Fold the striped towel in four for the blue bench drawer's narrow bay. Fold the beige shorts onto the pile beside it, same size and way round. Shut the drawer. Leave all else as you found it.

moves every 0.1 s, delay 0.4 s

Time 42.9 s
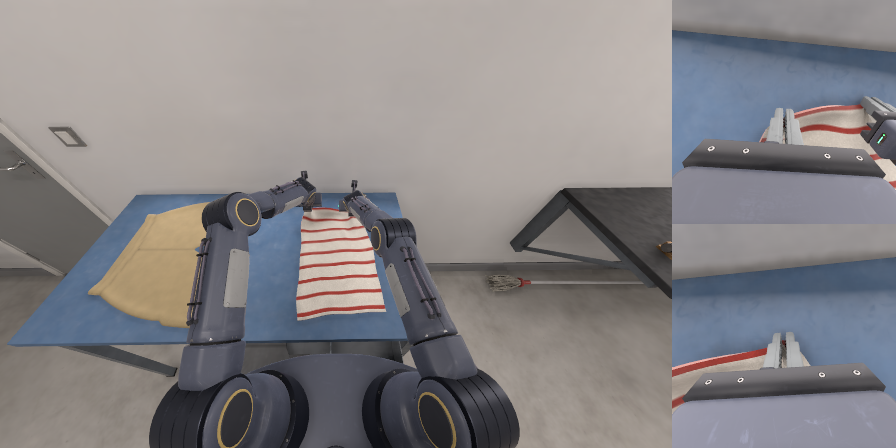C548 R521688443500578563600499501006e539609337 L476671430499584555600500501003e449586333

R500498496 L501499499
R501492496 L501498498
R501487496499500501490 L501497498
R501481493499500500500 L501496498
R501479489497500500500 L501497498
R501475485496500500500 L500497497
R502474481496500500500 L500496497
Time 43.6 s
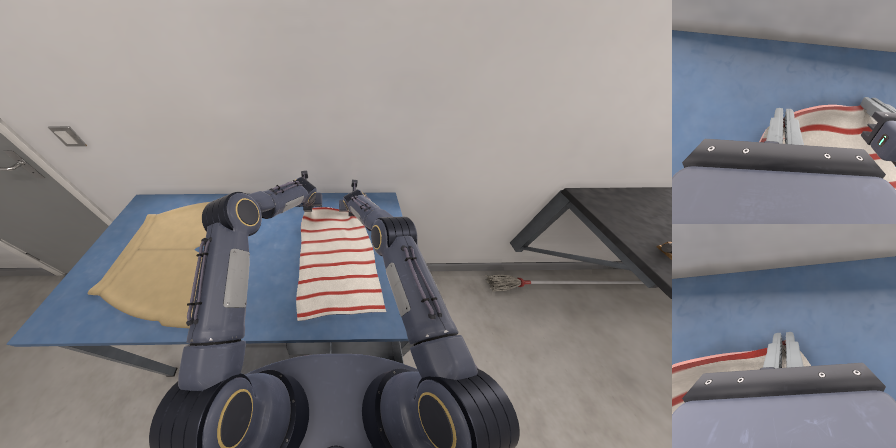C548 R521686442500579562600500501006e540605336 L476670430499584555600500501003e449586332

R502475480496500500500 L501495496498500499500
R502476480496500500500 L501495495497500499500
R502478482495500500500 L500493493497500500500
R501480483495500500500 L501491490496500500500
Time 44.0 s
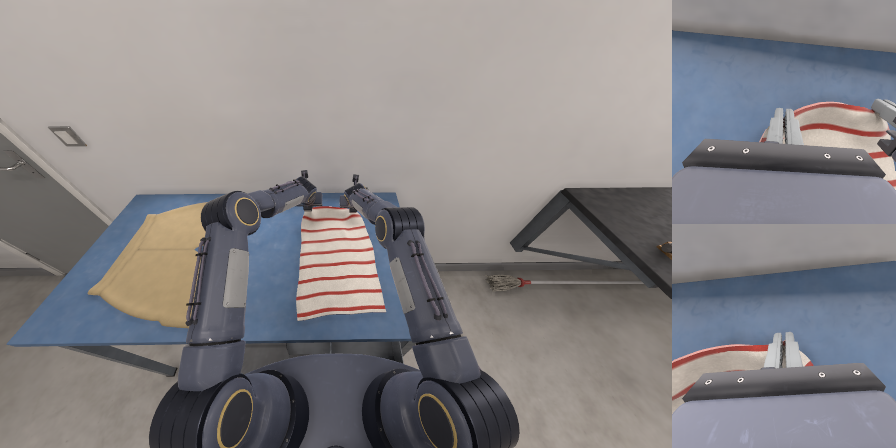C548 R522677437500581558600500501004e541592334 L476670429499584555600500501003e449585332

R502481483495500500500 L502489488496500500500
R501481483496500500500 L501488487496500500500
R501482484496500500500 L501486485496500500500
R501482484496500500500 L502484483496500500500
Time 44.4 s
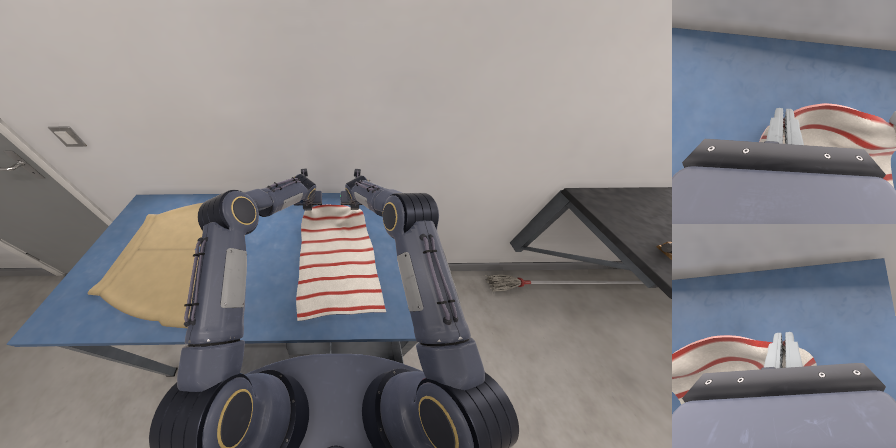C548 R523668430500585553600500501004e543581331 L476667427500586551600500501003e448583331

R502483484495500500500 L502483482497500500500
R502485484495500500500 L502482481497500500500
R502485485495500500500 L501481480496500500500
R501486486496500500500 L502481481496500500500
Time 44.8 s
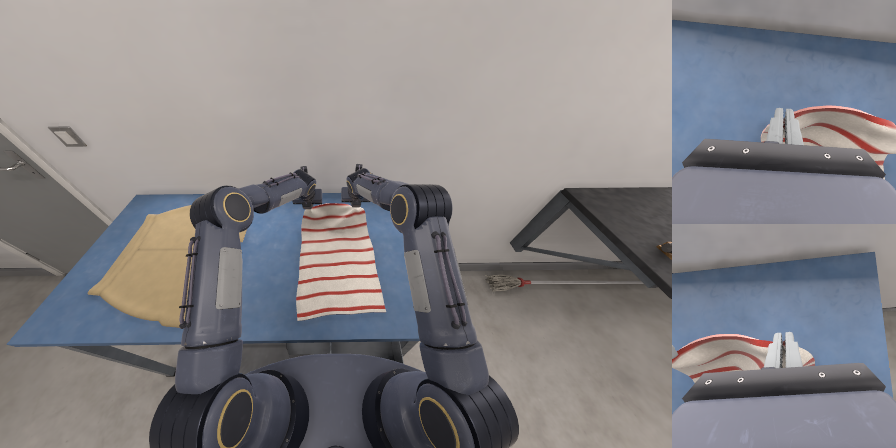C548 R523660423500588548600500501004e545573327 L477662422499589546600500501003e446577329

R501492490 L501488487
hold
hold
hold
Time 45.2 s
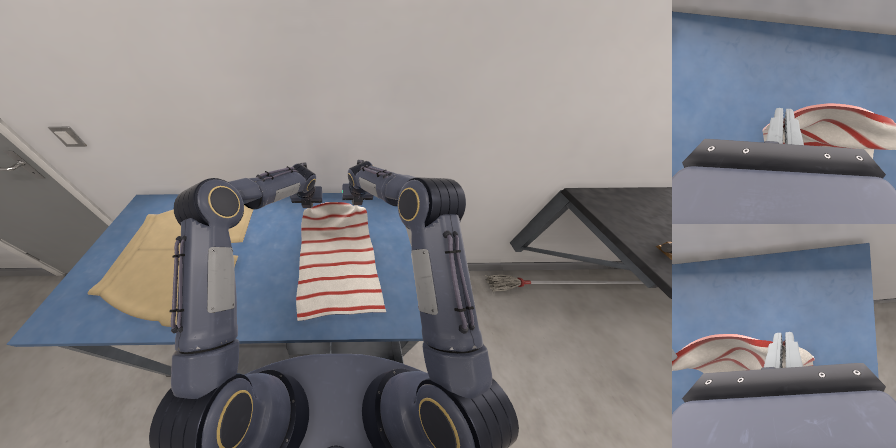C548 R524654417500591542600500501004e547568324 L477655414499591542600500501003e444570325

R500499499
hold
hold
hold
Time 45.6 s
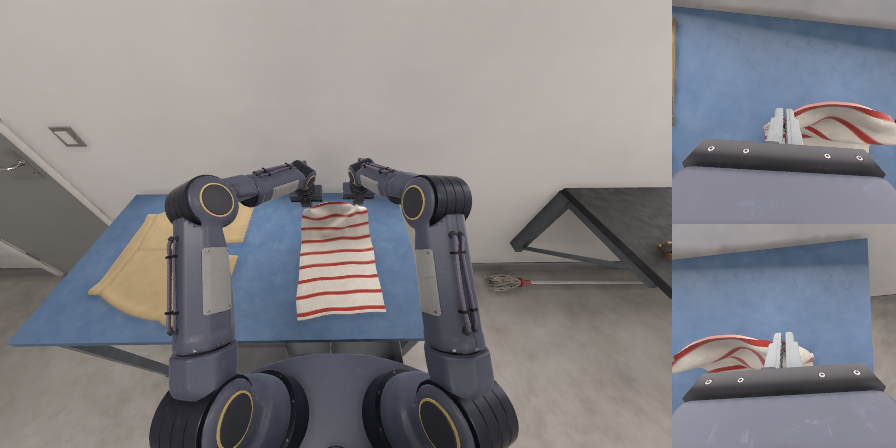C548 R524653416500591541600500501004e547567324 L478653412499591541600500501003e444569324

hold
R501488490498500500500 L500488489499500499500
R502478481497500500500 L501478479497500499500
R502472476497500500500 L502472473497500500500
R502476476497500500500 L502476474496500501500
R502480477496500500500 L502480475496500500500
R502483477496500500500 L502483474496500500500
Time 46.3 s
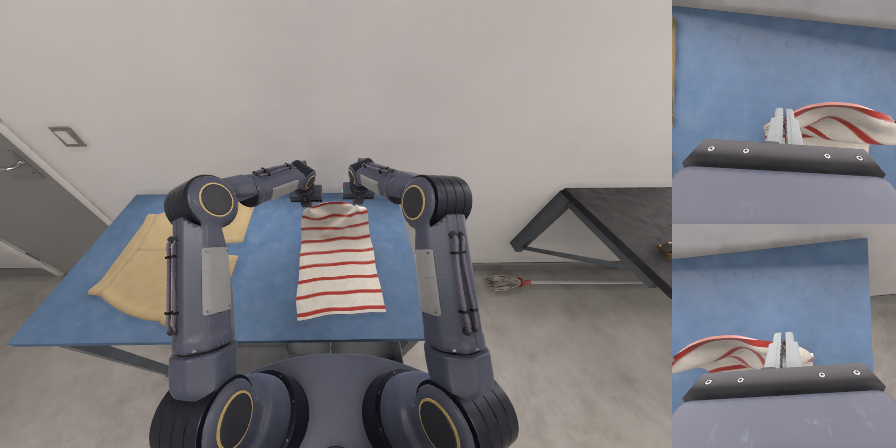C548 R524650413500592539600500501004e548563320 L477650410500592540600500501003e442565321

R502485476496500500500 L502486473497500500500
R502486475496500500500 L502487473496500500500e492490488
R502488474496500500500 L502488472496500500500
R502490474496500500500 L501490472496500500500
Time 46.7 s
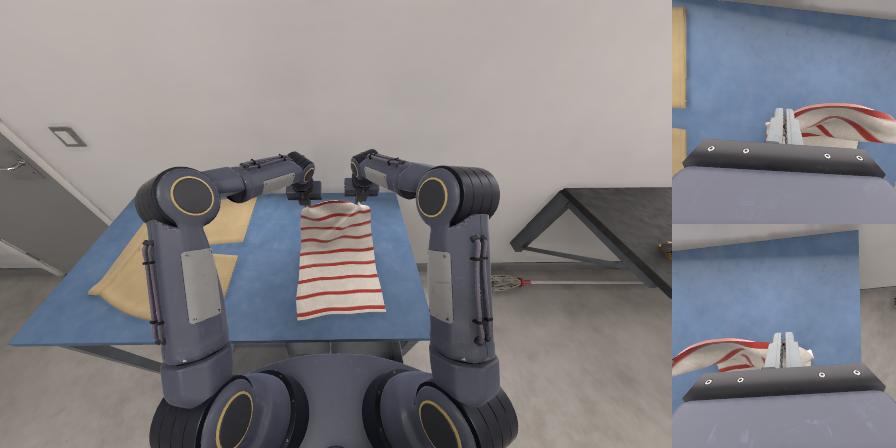C548 R525641404500594535600500501004e551555314 L478641399500594535600500501003e440557314

R503492474496500500500 L502492472496500500500
R503495473496500500500 L502495472495500500500
R503500473496500500500 L503499472495500500500
R503504471495500500500 L502504471496500500500
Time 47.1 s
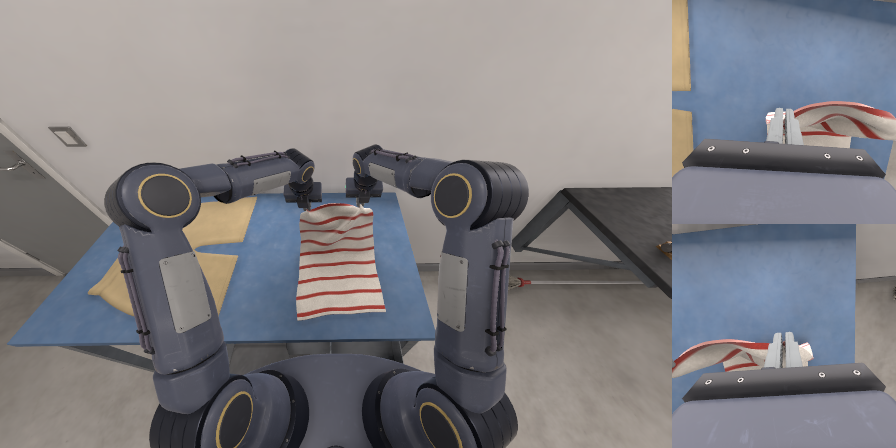C548 R525636394500595530600500501004e554549308 L479636389500595531600500501003e438552308

R502507471495500500500 L502508471496500500500
R502510471496500500500 L502511470496500499500
R502513472496500500500 L502512472496500499500
R503514472496500500500 L502513473496500500500
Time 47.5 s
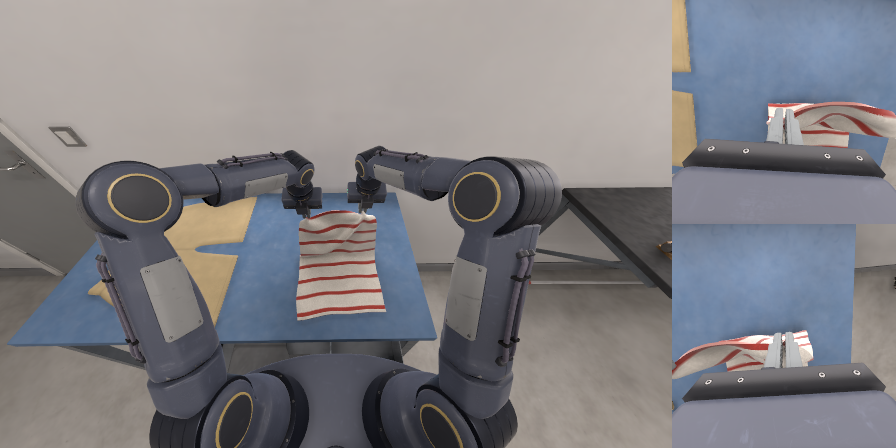C548 R527635384500597525600500501004e556545303 L480634377500597524600500501003e436548303

R502514474497500500500 L502514474496500500500
R502514475497500500500 L502515475497500500500
R501515477497500500500 L501516477497500500500
R502517478497500500500 L501517478
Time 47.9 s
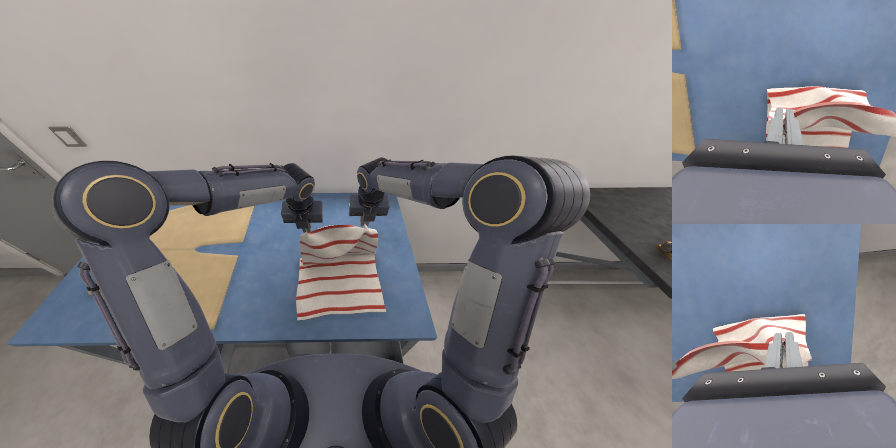C548 R527640372500598519600500501004e558543299 L481639366500598519600500501003e435546301

R502518478497500500500 L501518478497500500500
R502518478 L502518478
R501518479498500500500 L502519479497500500500
R501518480498500500500 L501518480e500504506
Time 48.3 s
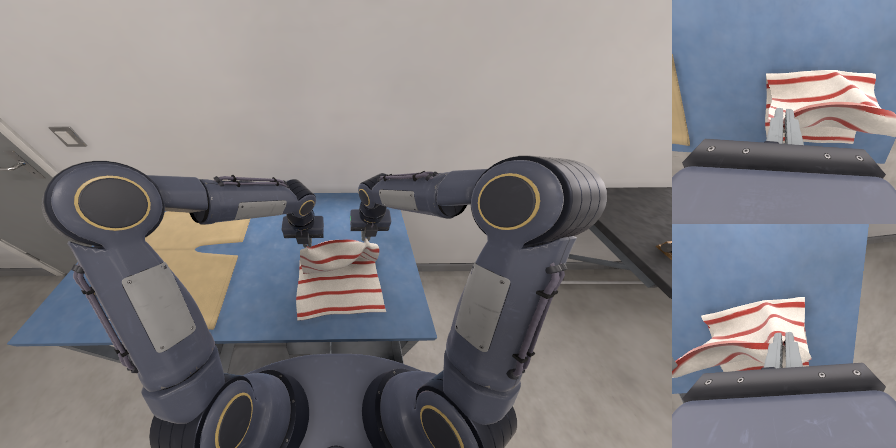C548 R528646362500599515600500501004e559542298 L481646356500599515600500501003e435546300

R501519480498500500500 L501519481498500500500
R501520480498500500500 L501519480
R502520480 L501520480498500500500
R502520480499500500500 L501520480
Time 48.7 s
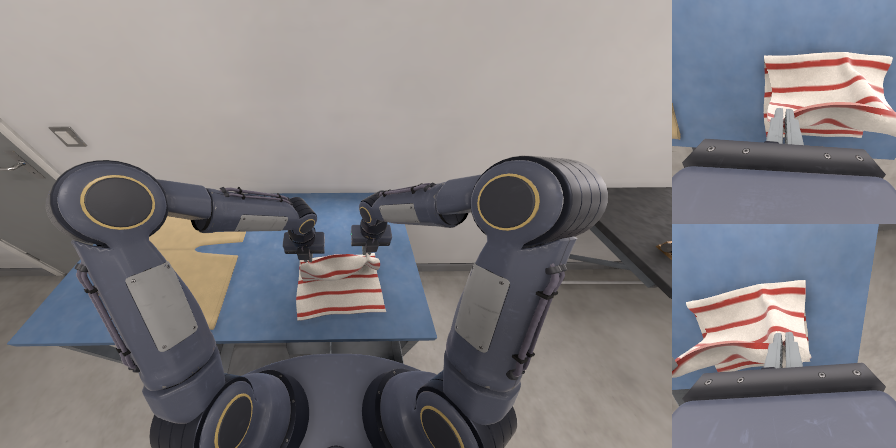C548 R529654354500599512600500501004e558542298 L482654347500599511600500501003e436546301

R502520481499500500500 L501520481
R501520482498500500500 L502519482499500499500
R501519483 L501519483
R501518485499500500500 L501518484499500500500
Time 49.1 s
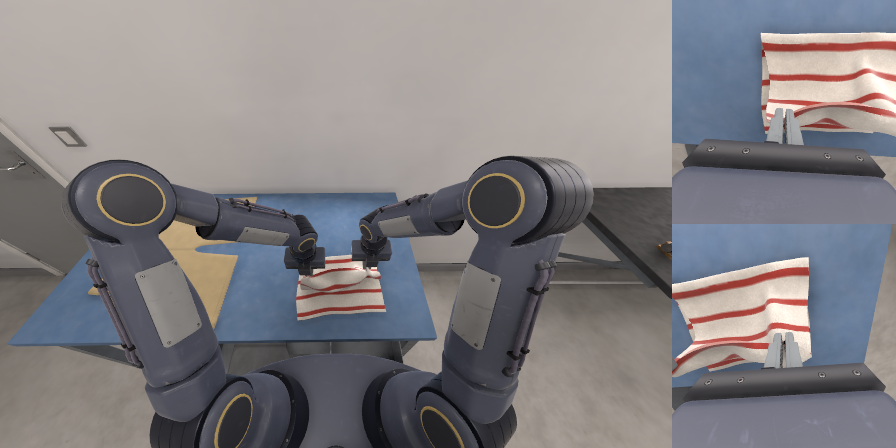C548 R529663346500600509600500501004e556543300 L482663340500600509600500501003e439548304

R501516486 L501516486
R501515487 L501515488
R502514489 L501514489
R501514489 L501514489
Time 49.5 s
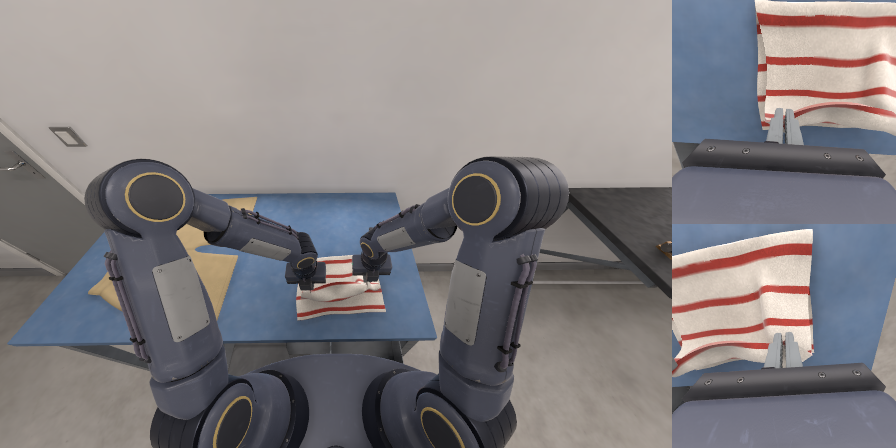C548 R530671339500600507600500501004e552545303 L483671332500600508600499501003e443549307

R501513490 L501513490
R501511491 L501511491
R501506494 L501507495
L500502498
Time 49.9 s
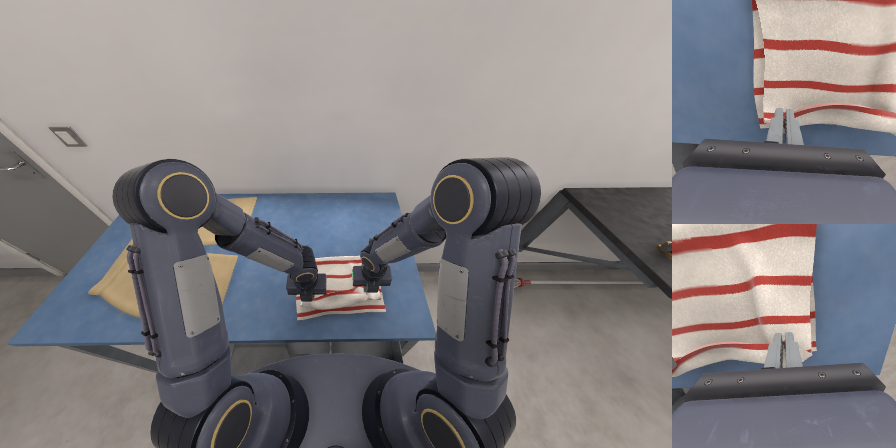C548 R530678334500600507600500501004e548547306 L483678328500600507600500501003e449551309

hold
hold
R499492507501500500500 L499492506
R498485515e515495496 L499484513501500500500
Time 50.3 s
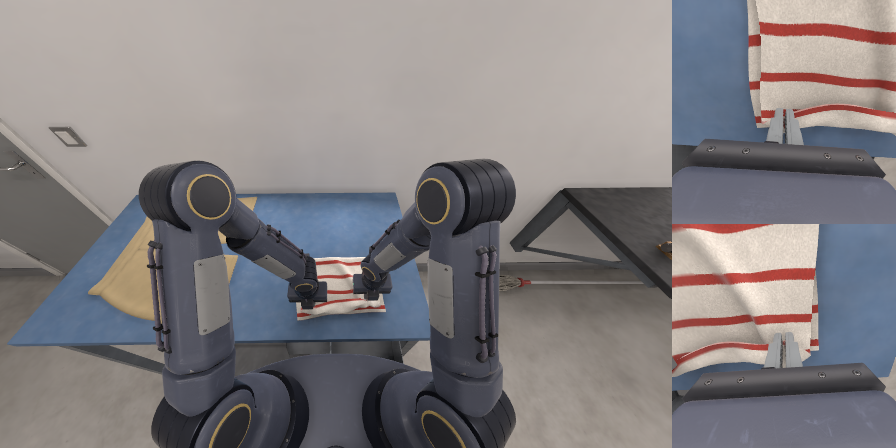C548 R531682331500600507600500501004e545549307 L483682325500600507600500501003e453552311

R497481519502500500500e518494495 L498480516502500500500
R498480520e515495494 L499480517502500500500
R498480520502500500500e511495494 L499481518502500500500
R498480520502500500500 L498481518502500500500
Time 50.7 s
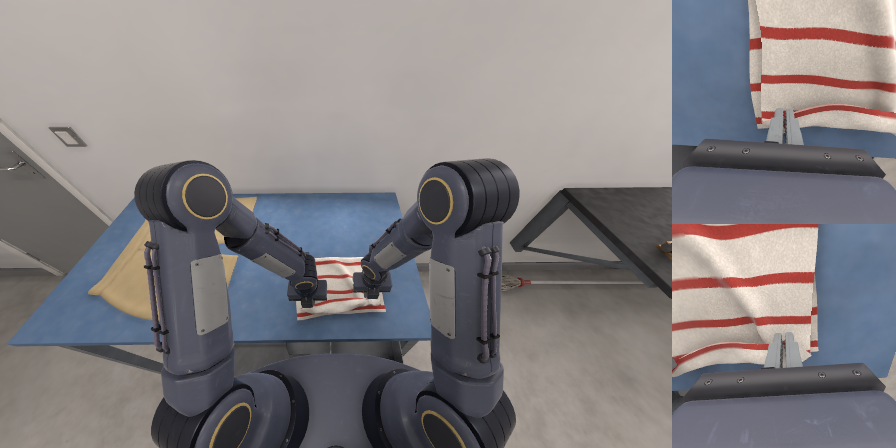C548 R530679334500600508600500501004e547548306 L483679328500600508600500501003e449551310

R498480520502500500500 L498480519502500500500
R498481521502500500500 L498480519502500500500
R498480522502500500500 L499480520502500500500
R498480523502500500500 L499480520502500500500
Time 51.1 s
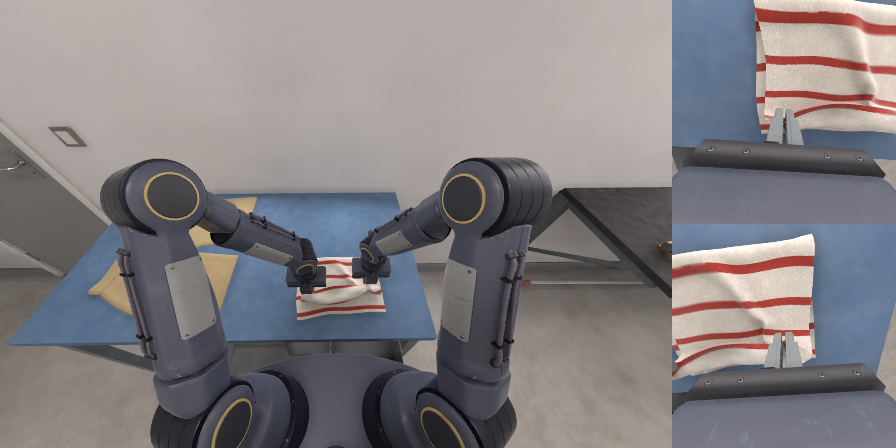C548 R529671343500599511600500501004e553545303 L482671335500599511600500501003e443549306

R498479523502500500500 L499480521502500500500
R498479524502500500500 L498479522502500500500
R498479524502500500500 L498479522502500500500
R499480524502500500500 L499480522502500500500
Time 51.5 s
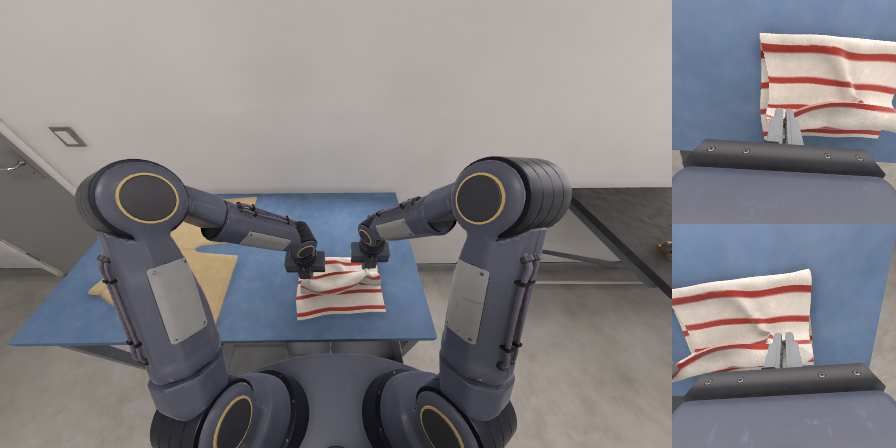C548 R529663352500599513600500501004e556545302 L482663344500599513600500501003e439547303

R499480524502500500500 L499481522502500500500
R498481523502500500500 L499481521502500500500e495503502
R498481523502500500500 L498481522502500500500
R498481525502500500500 L498480524502500500500
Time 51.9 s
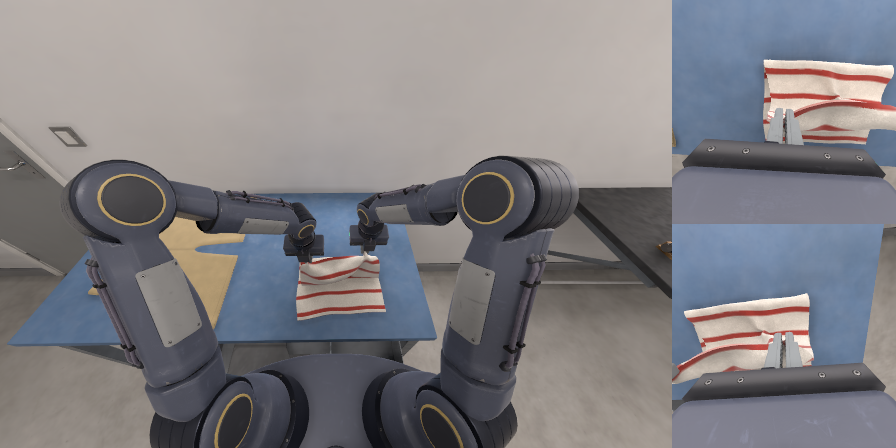C548 R528654363500599516600500501004e557545302 L481654354500599516600500501003e437547302

R498481526502500500500 L499481525502500500500
R498481526502500500500 L499481525502500500500
R498481525502500500500 L498482524502500500500
R499484522502500500500 L498484521502500500500
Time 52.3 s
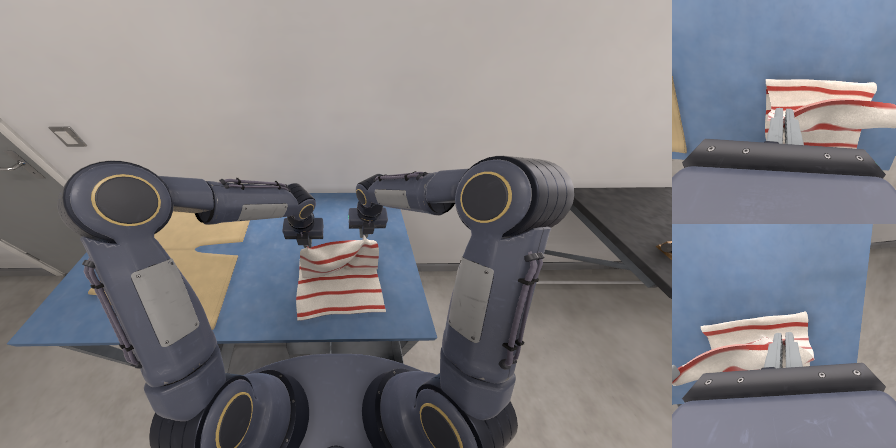C548 R527646373500598518600500501004e557546304 L480646363500598518600500501003e436548303

R499488516503500500500 L499488515502500500500
R499492510 L500491509502500500500
R500497502 L500497502502500500500
R500503496 L500503496
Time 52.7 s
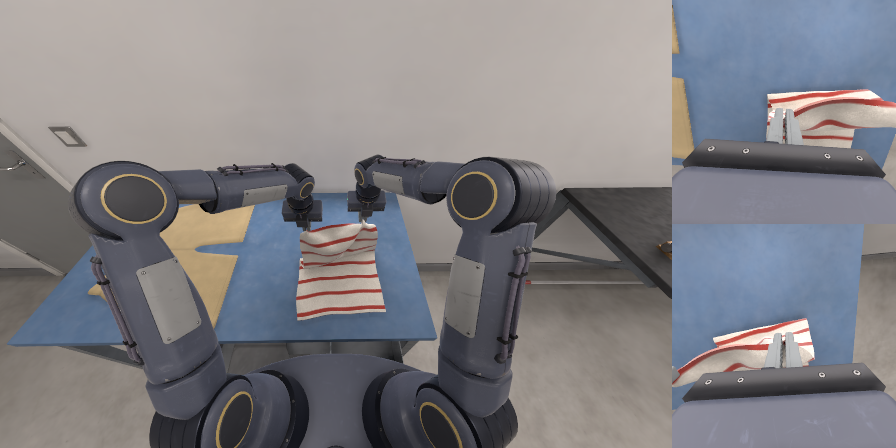C548 R526639384500598520600500501004e556548307 L480639374500598520600500501003e436549305

R501509491 L501509489
R501513487 L502513485
R501515484 L501516482
R501517482 L501518481
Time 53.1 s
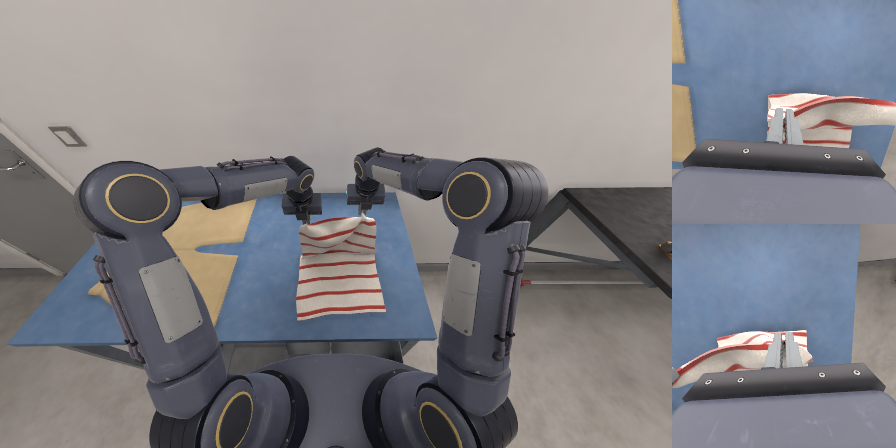C548 R526638386500597522600499501004e555549307 L479638376500597522600500501003e436549305

R502518481 L501518480
R502519481 L502518479
R502518481 L502518479
R502519480501500501500 L502519479
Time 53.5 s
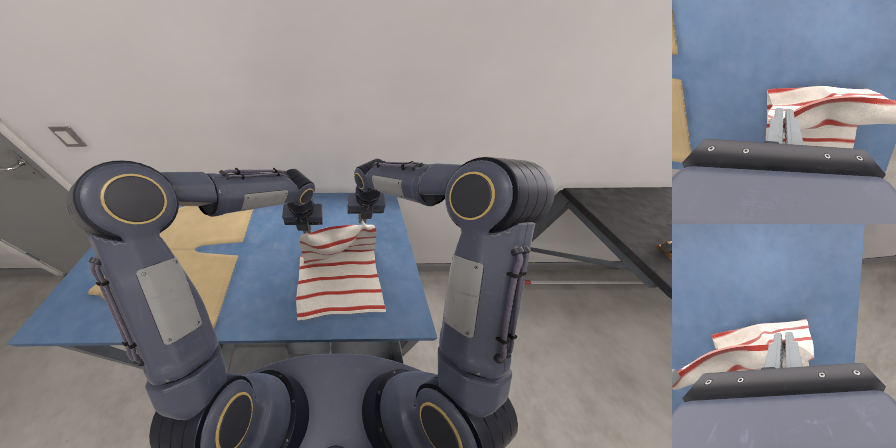C548 R526644380500597522600499501004e556547306 L480645369500597523600500501003e436548303

R502519479 L502519479
R502520478 L502520478501500500500
R501520477 L502520477e506500503
R501520477 L502520477e507501504
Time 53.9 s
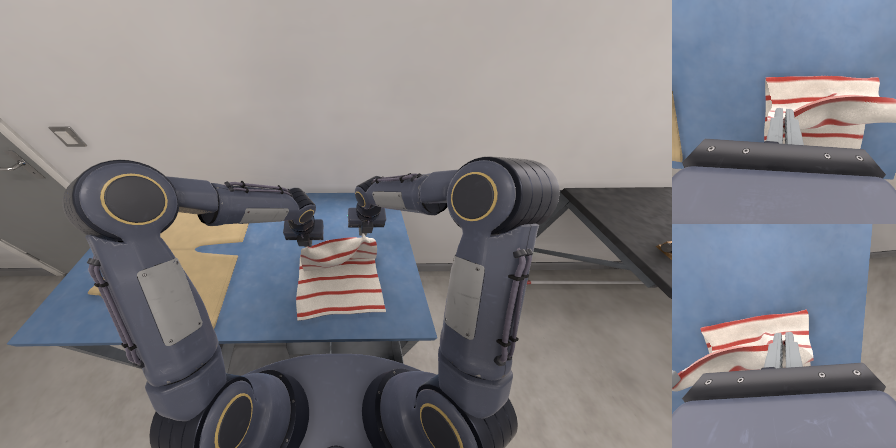C548 R527653373500597523600500501004e555546305 L481653361500597523600500501003e438547303

R501520478501500500500 L502520477e509501504
R502519479 L502520478501500500500e512501503
R502517481 L501517480e514501503
R501517482 L501517481
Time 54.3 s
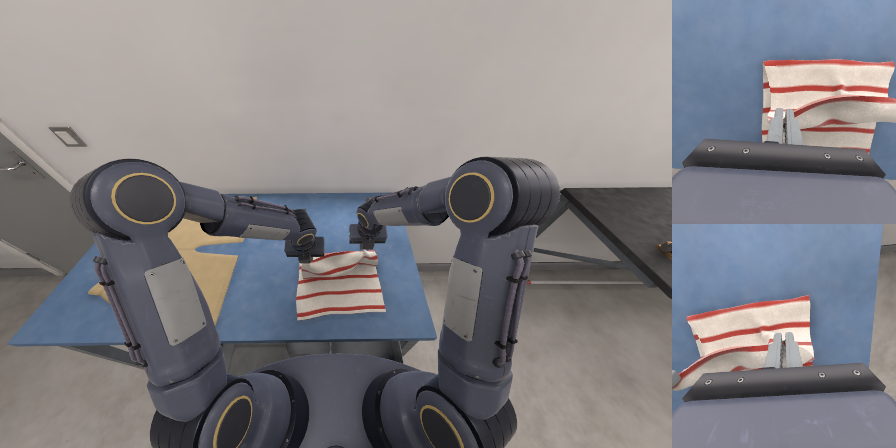C548 R528661364500597523600500501004e553546304 L481661352500597524600500501003e440547303

R501517482501500500500 L501517482
R501517482 L501516482501500500500
R501515483 L501515483
R502515483 L501515483
